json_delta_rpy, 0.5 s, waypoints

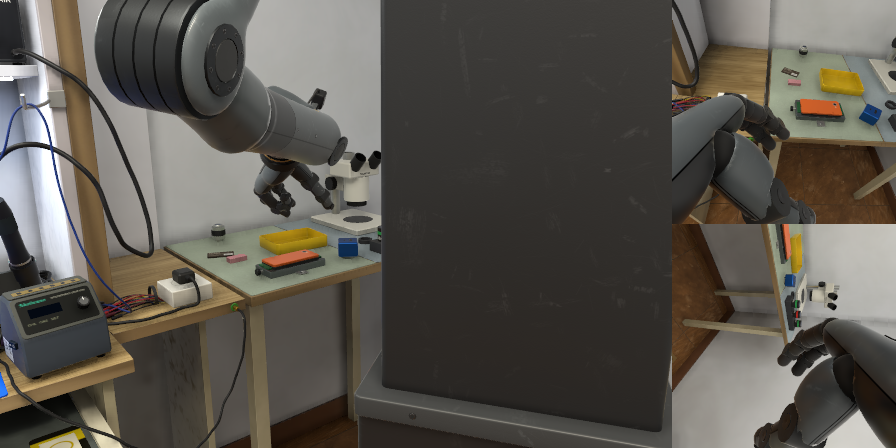R 284 44 951, 57 -48 -66, 64 77 0, 67, tips 17 5 124, 27 89 125, 6 89 124, -13 40 67. L 359 367 978, 57 -32 -76, -30 -94 17, 74, tips 17 -2 124, 28 -92 125, 6 -92 125, -13 -40 67. Base. Camera -513 -11 1178, 91 34 -24, 34 -94 -2

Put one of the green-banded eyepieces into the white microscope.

{"right": {"position": {"x": 0.6, "y": -0.5, "z": 11.9}, "thumb": {"thumb_x": 0.1, "thumb_y": 0.1, "thumb_z": -0.4}, "index": {"index_x": -0.2, "index_y": 0.5, "index_z": 0.0}, "middle": {"middle_x": 0.0, "middle_y": 0.1, "middle_z": 0.0}, "ring": {"ring_x": 0.0, "ring_y": 0.0, "ring_z": 0.1}}, "left": {"position": {"x": -0.2, "y": -0.5, "z": 11.8}, "thumb": {"thumb_x": 0.1, "thumb_y": 0.3, "thumb_z": 0.0}, "index": {"index_x": -0.2, "index_y": -0.2, "index_z": 0.0}, "middle": {"middle_x": 0.0, "middle_y": 0.6, "middle_z": 0.0}, "ring": {"ring_x": 0.0, "ring_y": 0.0, "ring_z": 0.3}}}
